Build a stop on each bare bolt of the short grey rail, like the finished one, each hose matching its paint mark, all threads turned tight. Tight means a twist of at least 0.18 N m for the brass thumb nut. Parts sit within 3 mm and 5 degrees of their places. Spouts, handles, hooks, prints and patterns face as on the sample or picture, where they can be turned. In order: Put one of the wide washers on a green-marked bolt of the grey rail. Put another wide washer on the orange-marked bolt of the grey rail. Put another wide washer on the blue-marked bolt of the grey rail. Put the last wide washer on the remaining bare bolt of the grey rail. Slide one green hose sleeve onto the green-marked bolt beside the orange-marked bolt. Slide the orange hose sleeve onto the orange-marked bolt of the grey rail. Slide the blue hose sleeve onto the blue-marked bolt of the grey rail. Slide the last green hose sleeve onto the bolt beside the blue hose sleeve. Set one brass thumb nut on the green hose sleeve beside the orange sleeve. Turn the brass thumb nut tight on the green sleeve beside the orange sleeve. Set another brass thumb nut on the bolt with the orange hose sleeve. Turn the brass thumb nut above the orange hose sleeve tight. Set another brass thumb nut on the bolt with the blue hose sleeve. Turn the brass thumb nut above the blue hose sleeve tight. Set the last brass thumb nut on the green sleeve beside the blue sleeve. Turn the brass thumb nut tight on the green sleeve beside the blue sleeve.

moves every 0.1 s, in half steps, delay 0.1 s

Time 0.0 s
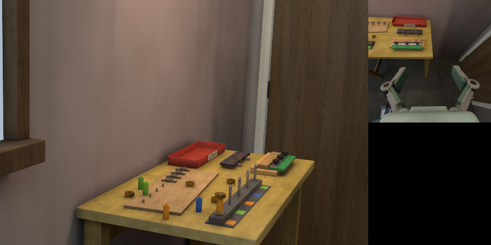C509 R660553708426557536537490592096e706522663

hold
R492500497
R481502491
R453504480499498498500
R423506467497496499500
R395506453497496499500
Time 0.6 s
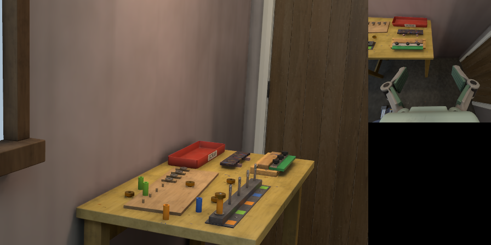C509 R658553707426557536537490592096e704522662

R374508445497496499500
R364508439497496499500
R360510439497494499500
R359510437496494500500
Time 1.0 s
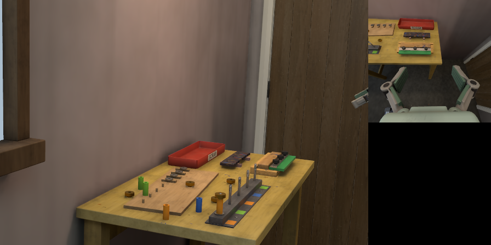C509 R640555700426558533535491593096e690522657

R357510438496494500500
R357510438495494498500
R357510438
R359510437497494497500
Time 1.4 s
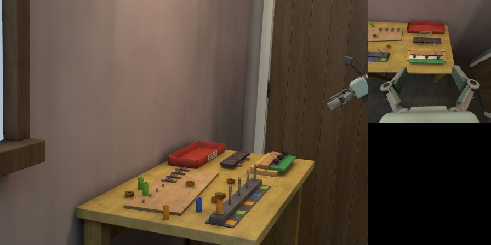C509 R621556691425559530533493594096e672523651

R358510435497494499500
R358510435497494499500
R357510438496494500500
R357510438496494500500
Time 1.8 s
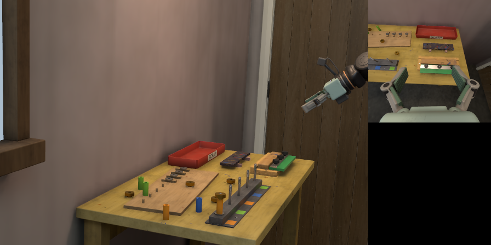C509 R596558680425561527530494595096e654524645

R357512438496494500500
R357512438497494499500
R357514438497494497500
R359514437495494498500
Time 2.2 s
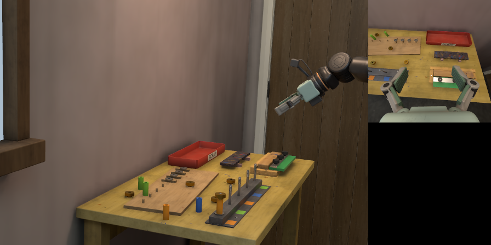C509 R574560671425562524527496596096e634525640

R359516437
R359516437496494500500
R359518437497494499500
R363520440497494499500
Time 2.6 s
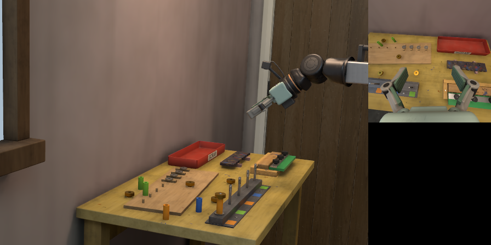C509 R552562661425563520524498597096e614526635

R373522443497496499500
R395522453497496499500
R420522464
R448518478497498499500
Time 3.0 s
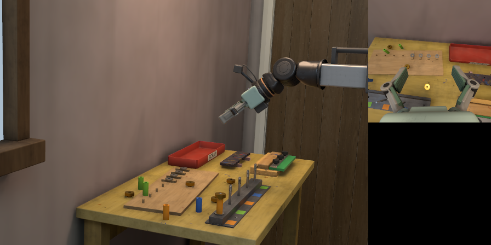C509 R534565653425564518522499598096e596528629

R472516486
hold
hold
hold
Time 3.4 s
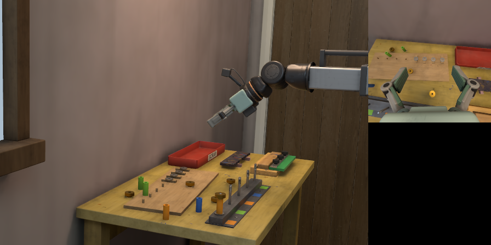C509 R525568649425565516521500598096e589530628

R500502500
hold
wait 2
R492506497501498502460
R481516491501498502460
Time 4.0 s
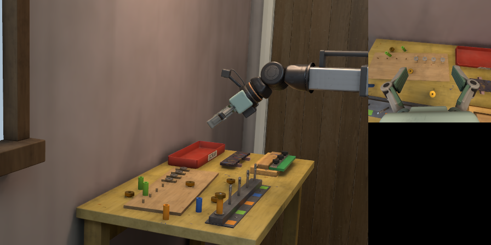C509 R525568649425565516521500598096e589531628

R461534482500496504460
R442552474501494506460
R425568466501492506481
R415582462501490508500
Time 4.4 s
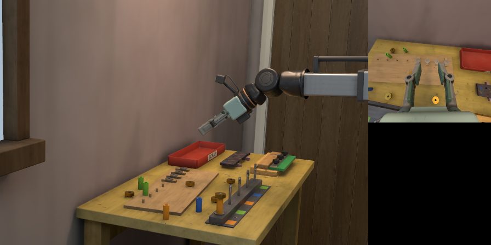C509 R519574646423563514519500598037e586535627

R408590458501490508500
R408594458501490508500
R420590464501490508500
R433582469501492506500
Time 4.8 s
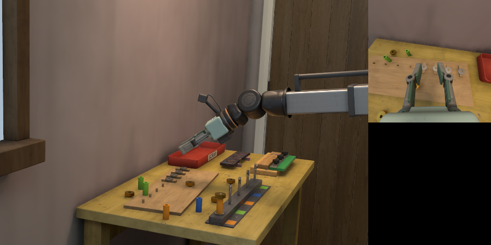C509 R505587640420559511513500599037e574548624

R452566478
R469550485501496502500
R484534494
R494522496
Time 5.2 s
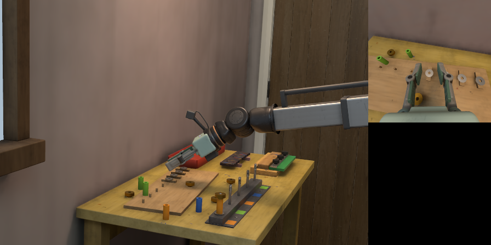C509 R498597637419558509511500599037e566559622

hold
hold
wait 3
R500508500
R498518501
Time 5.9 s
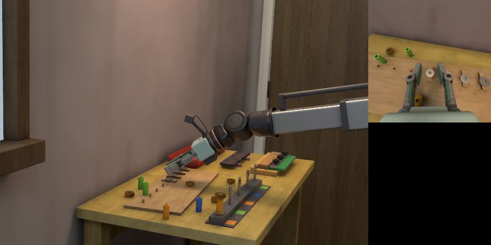C509 R497600636419557508510500600037e566562622

R498526501
R498528501
R500524500
R500516500
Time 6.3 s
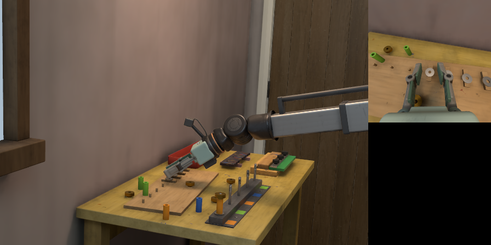C509 R497603636419558508510500600037e565564622

hold
R500504500
hold
R500500500500500500475
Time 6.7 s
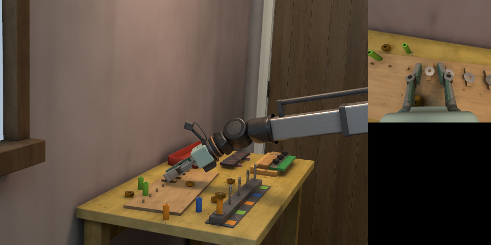C509 R497605636419557508510500600037e565566622

hold
hold
hold
hold
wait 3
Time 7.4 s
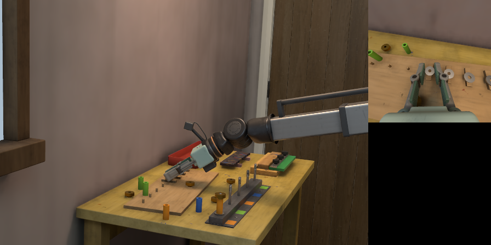C509 R497605636419557508510500600022e565566622

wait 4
R501488497
R507476490
R522460470500496500500
R541450444500494500500
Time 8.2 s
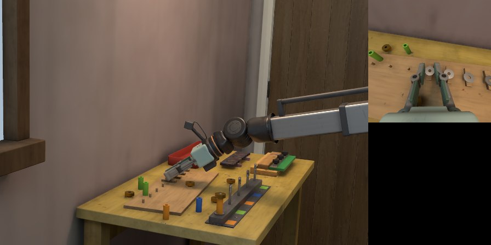C509 R497604636419557508510500600021e566565622

R561450417500492500500
R574454398500490500500
R583460388500488500500
R585464382498486501500
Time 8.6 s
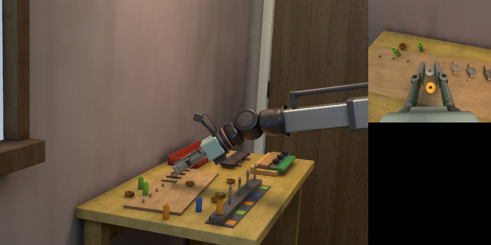C509 R504596626418558505506500600021e574558614

R586468380498486501500
R586472380498486501500
R586476380500486500500
R587478381500486500500
